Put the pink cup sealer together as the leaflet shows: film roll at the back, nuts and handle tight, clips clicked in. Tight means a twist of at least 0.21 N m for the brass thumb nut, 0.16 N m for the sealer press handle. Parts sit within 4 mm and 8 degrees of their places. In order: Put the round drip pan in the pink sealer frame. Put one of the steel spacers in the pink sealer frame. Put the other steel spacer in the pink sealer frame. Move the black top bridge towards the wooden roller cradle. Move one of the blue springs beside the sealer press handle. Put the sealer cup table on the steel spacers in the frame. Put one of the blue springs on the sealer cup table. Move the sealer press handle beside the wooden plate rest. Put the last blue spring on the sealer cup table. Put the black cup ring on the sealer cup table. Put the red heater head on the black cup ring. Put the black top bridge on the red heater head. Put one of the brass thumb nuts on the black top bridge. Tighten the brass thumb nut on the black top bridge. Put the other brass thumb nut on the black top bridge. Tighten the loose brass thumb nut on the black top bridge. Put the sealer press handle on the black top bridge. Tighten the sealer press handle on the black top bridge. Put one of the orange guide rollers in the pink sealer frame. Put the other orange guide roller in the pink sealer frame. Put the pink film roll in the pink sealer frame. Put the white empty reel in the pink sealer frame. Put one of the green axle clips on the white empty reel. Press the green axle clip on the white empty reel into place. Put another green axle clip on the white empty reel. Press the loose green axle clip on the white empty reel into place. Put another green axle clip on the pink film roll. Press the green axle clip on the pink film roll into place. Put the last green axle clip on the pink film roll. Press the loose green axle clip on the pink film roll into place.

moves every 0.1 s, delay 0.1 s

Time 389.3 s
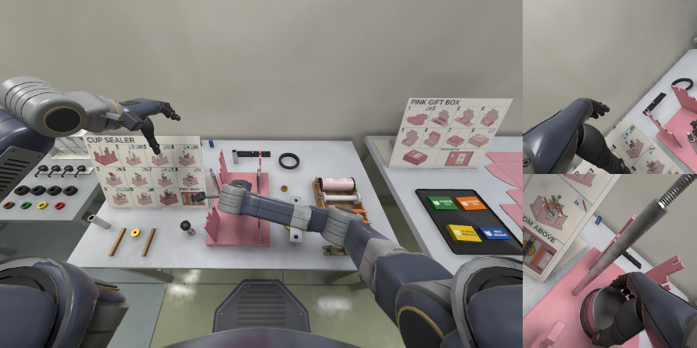C552 R477653336500600500500500600081t515499625i521594626m504597625r487593621l472592608e555614294 L433580348506597525475526407096t515512623i521394624m504394625r487393622l472396602e375564255 E500552

R500505499500500501500
R500505499500500501500
R501505499500500502500
R501504499
R501504499
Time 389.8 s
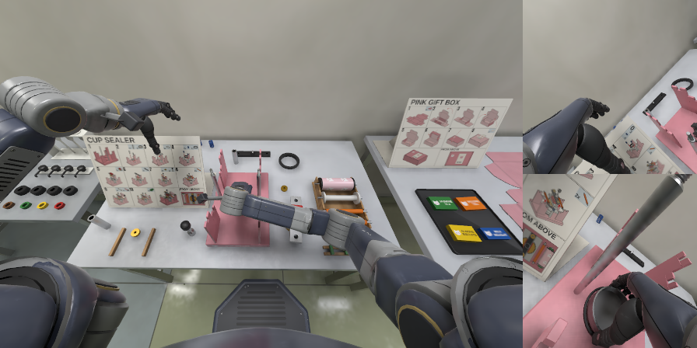C552 R477656336498600500500500600081t515499625i521594626m504597625r487593621l472592608e555616292 L433580348506597525475526407096t515512623i521394624m504394625r487393622l472396602e374564255 E500552

R500505499
R501499499t499526500m501491501r501495501
hold
hold
hold
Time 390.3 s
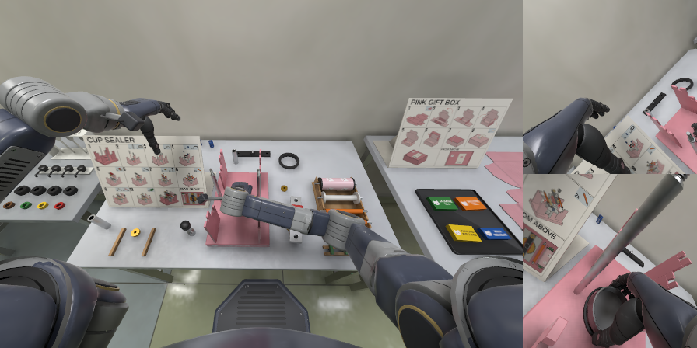C552 R477656336498600500500500600081t515499625i521594626m504597625r488593622l472592608e555616292 L433580348506597525475526407096t515512623i521394624m504394625r487393622l472396602e375564255 E500552

Rr501496500
hold
hold
R500498499
R500496499
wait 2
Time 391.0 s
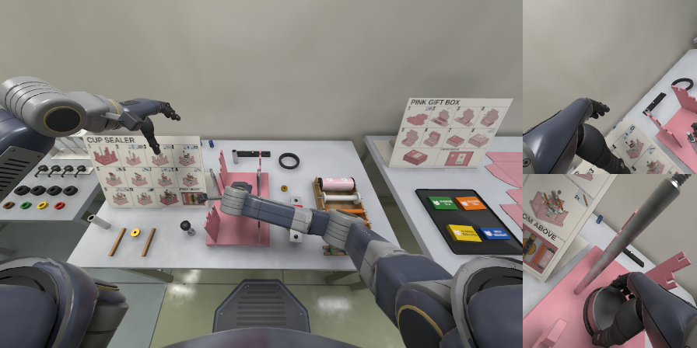C552 R477655336498600500500500600081t515499625i521594626m504597626r488593622l472592608e555616292 L433580348506597525475526407096t515512623i521394624m504394625r487393622l472396602e375564255 E500552

hold
R501500500
R501503500501500501500
R502505500
R502505500
R501499499500500500500
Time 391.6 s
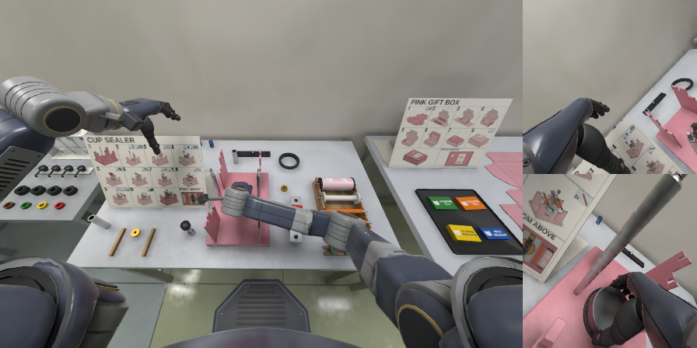C552 R477656337497600501500499600081t515499625i521594626m504596625r488593622l472592608e556616292 L433580348506597525475526407096t515512623i521394624m504394625r487393622l472396602e374564256 E500552

R501499499
hold
hold
hold
hold
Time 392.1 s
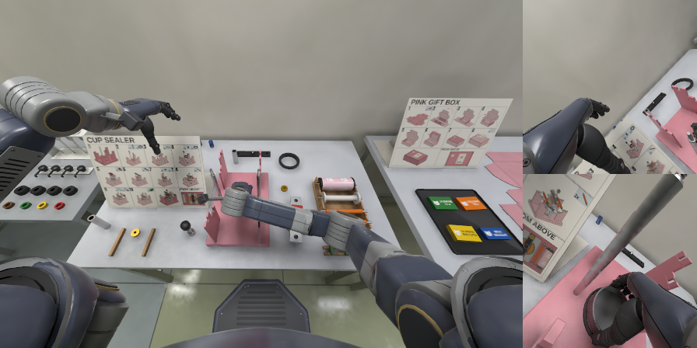C552 R477656336497600501500499600081t515499625i521594626m504597626r488593622l472592608e556616292 L433580348506597525475526407096t515512623i521394624m504394625r487393622l472396602e374564255 E500552

R501499499500500501500
R501497499
R501495499
hold
hold
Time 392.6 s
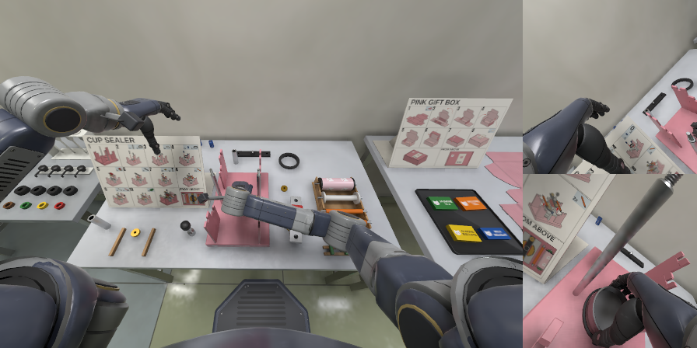C552 R477655336496600501500499600081t515499625i521594626m504597626r488593622l472592608e556616292 L433580348506597525475526407096t515512623i521394624m504394625r487393622l472396602e374564255 E500552

hold
R501501499
R501503500499500501500
R502505500499500502500
R502505499
R501499499500500500500
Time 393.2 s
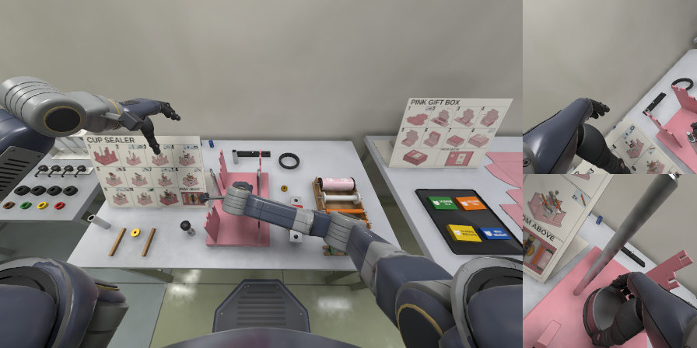C552 R477656337494600500500500600081t515499625i521594626m504597625r488593622l472592608e557617291 L433580348506597525475526407096t515512623i521394624m504394625r487393622l472396602e375564255 E500552

hold
Rt501526500r500496500
hold
hold
hold
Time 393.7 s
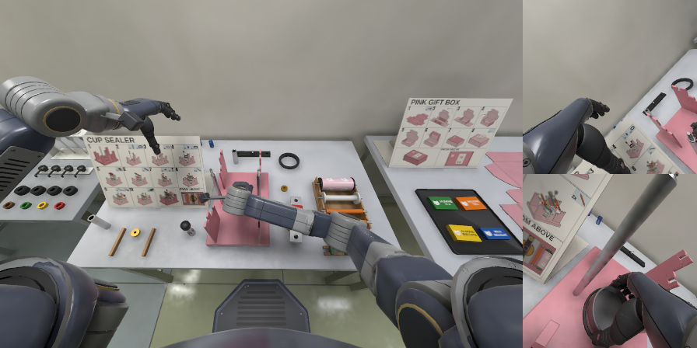C552 R477656337495600500500500600081t515499625i521594626m504597626r487593622l472592608e556617291 L433580348506597525475526407096t515512623i521394624m504394625r487393622l472396602e374564255 E500552

R501497498499500501500
R501496498
R501497499
hold
hold
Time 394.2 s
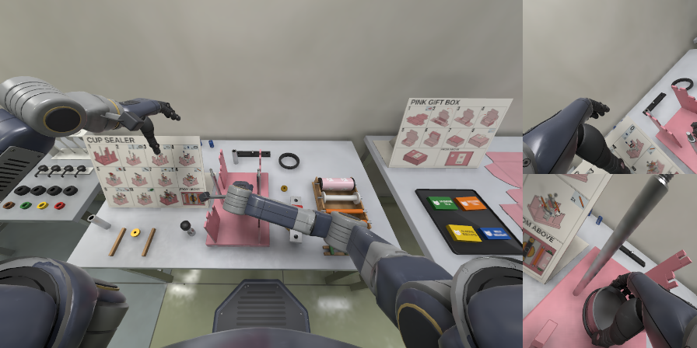C552 R477655336494600499500501600081t515499625i521594626m504597626r487593622l472592608e557617291 L433580348506597525475526407096t515512623i521394624m504394625r487393622l472396602e374564255 E500552

hold
R501499499501500499500
R501499499502500497500
R500500499502500495500
R500501500501500495500
R500502499501500496500
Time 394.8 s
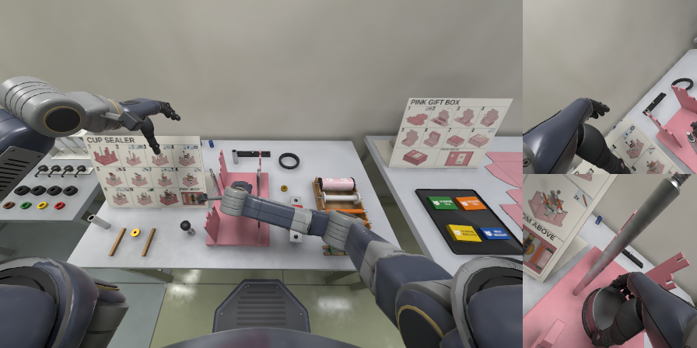C552 R477656336500600501500499600081t515499625i521594626m504597626r487593622l472592608e554616292 L433580348506597525475526407096t515512623i521394624m504394625r487393622l472396602e374564255 E500552

R500504499
R501505499500500499500
R501499499500500500500
hold
Rt499526500r501495500
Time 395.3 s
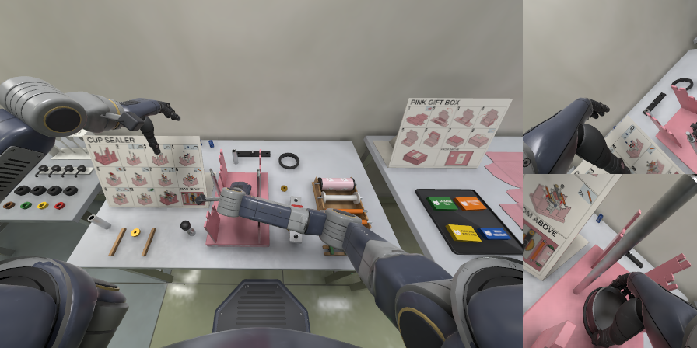C552 R477656337502600501500499600081t515499625i521594626m504597626r487593622l472592608e553615293 L433580348506597525475526407096t515512623i521394624m504394625r487393622l472396602e374564255 E500552

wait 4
R500500499
hold
R500500499
hold
R500501500
hold
R501501499
hold
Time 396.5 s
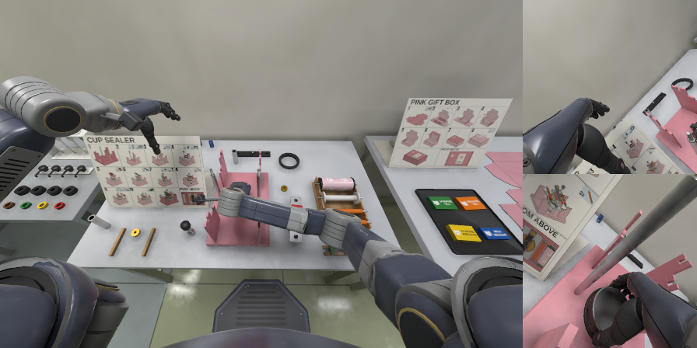C552 R477657336502600501500499600081t514499625i521594626m504597626r487593622l472592608e553615293 L433580348506597525475526407096t515512623i521394624m504394625r487393622l472396602e374564255 E500552

hold
hold
R501500498
hold
R501501498
hold
R501502498
R501503498
hold
R501504498
hold
Rt502526500i498486501
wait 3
Li501500500r500508501l500501501
Li502500500m501500500r500538496l502520507
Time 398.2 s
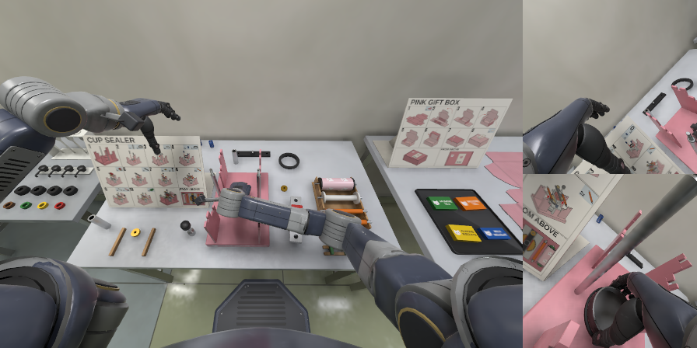C552 R477657336502600502500498600081t515499625i521594626m504597626r487593622l472592608e553616293 L433580348506597525475526407096t515512623i521394624m504394625r488395622l472396602e374564255 E500552

Li502500500m502500500r502563471l505552498
Lr502553450l507562471
Lr502526452l505541452
Lr501505473l502514462
Ll500500483
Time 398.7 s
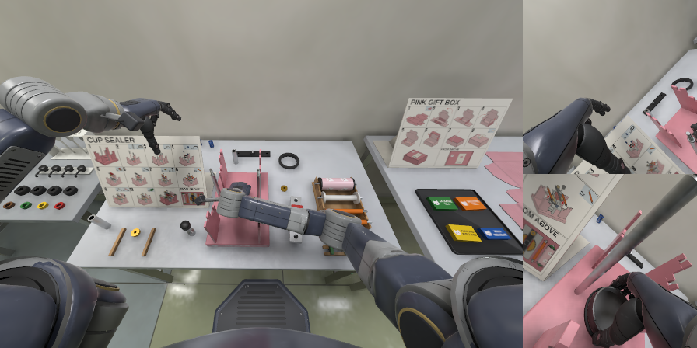C552 R477657336502600502500498600081t515499625i521594626m504597626r487593622l472592608e553616293 L433580348506597525475526407096t515512623i523394624m506394625r490460569l478462565e374564255 E500552

hold
Rt501513501i499493501m500495500r501498500 L493505496499499499500t500492501i501511501m500508500r500499499l501499498
R501502499t499500500i500499500m500499500r500500501 L480514491498498496500t500488501i501515501m500512500r500499499
R501501499t500499500i500502500m500502500r500502500l500502500 L468522486497497494500t500488501i500513500m500512500
Rt500498500i500503500m500503500r500503500l500503499 L460527484497495493500t500488500i500511500m500512500l500500499e503528462
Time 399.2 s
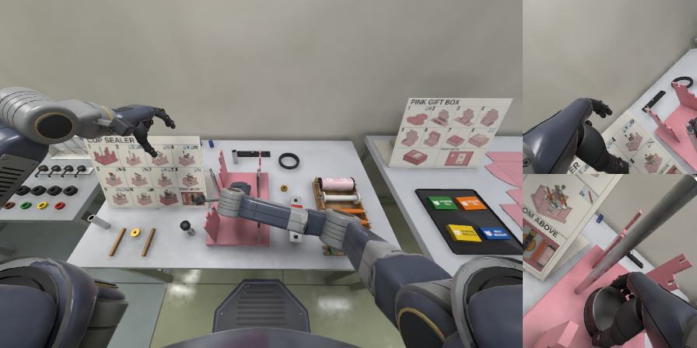C552 R477657336502600502500498600084t514497624i521595626m504598625r487594622l472593608e553615293 L425585345511597523479524405079t515501624i524409625m506405625r490460566l479461560e374571247 E500552

R501492498t500497500i500504500m500504500r500504500l500504498 L458530483496495493500t500487500i500512500m500512500e506527462
R502477498t501491499i500508499m500508500r500508500l500508496 L458530482496495492500t500487500i500506500m500512500e509526465
R502462500t501491499m500506500r500508500 L458530482496495492500t500495500i500505500m500505500
R501453500i500505499r500508499 L457530482496495493500t500496500m500505500
R501448499l499507496e491481518 L457530483495495493500t500492499i500506499m500504499r500500499l500500499
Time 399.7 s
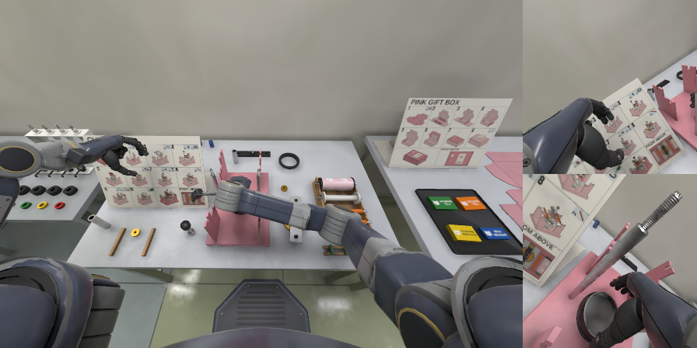C552 R477642336502600502500498600096t515489623i521605624m504606626r487605622l472599605e552612297 L402602335523596518492520402053t515488624i524420625m506418625r490460566l479461560e380586228 E500552

R502447499r500502500e491478519 L457530483495495492500t500498500i500501500m500502500r500501500l501500500
R507449500e495479517 L458530483496495492500t500490499i499505500m500505499r500500499l500500499
R515451501501499500500l500503498e501482514 L458531482496495493500t500503500i500498500m500499500r500500501l500500501
R525456502502498500500e511486511 L458530482496495493500i500498500
R534463503502497500500e521490507 L457530482496495493500
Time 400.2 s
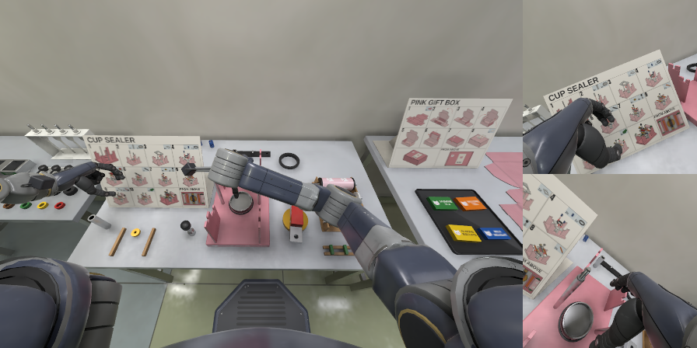C552 R483615337502600504498496600096t515488623i521605625m504606626r487607622l473601604e552602305 L379620326536592513503512401047t515483624i524422625m506421625r490460566l478461560e385593223 E500552

R542470505503497501500e530495502 L457530483495495493500
R546476505503497501500 L458530483495495492500
R548481505503496500500 L459529483496495493500
R549482505504496500500 L460528484496496493500
R549482505504496501500 L466524486497496494500e493493519
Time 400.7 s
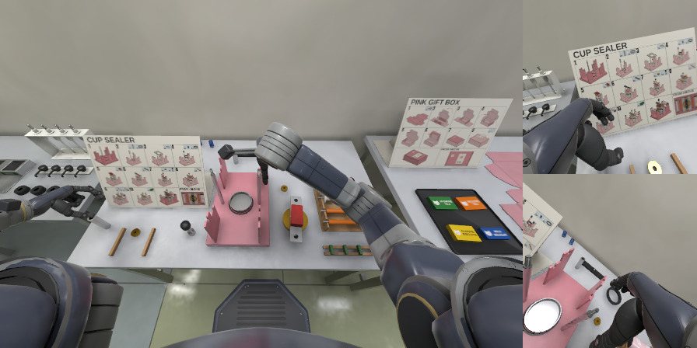C552 R508602341500599510492490599096t515488623i521605625m504606626r487607622l473601604e571602302 L355636317549587509513503401050t515486624i524421625m506420625r490460567l478461560e384594229 E500552

R549482505503496501500 L475518489498497496500
R550483504503496501500e535501482 L485511492498498498500
R550483504503496500500e534500481 L494503496
R550482505504496500500e529501480
R549482505504496501500e526501479
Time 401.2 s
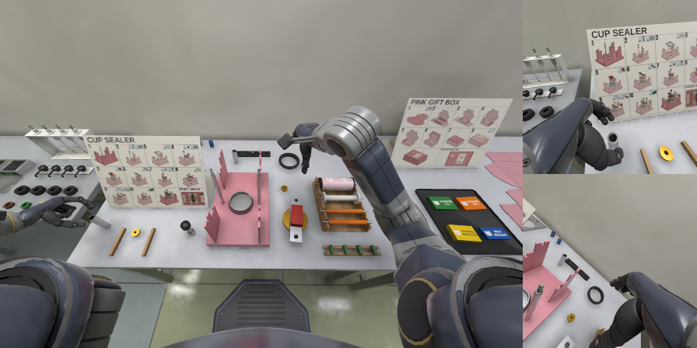C552 R534592344498599517484483597096t515488623i521605625m504606626r487607622l473601604e590604292 L348641314553585509516500401050t515486624i524421625m506420625r490460567l478461560e382592234 E500552

R549482505504496501500
R549482505504496501500
R547483505503497501500
R545484505503497501500
R538486504503497500500
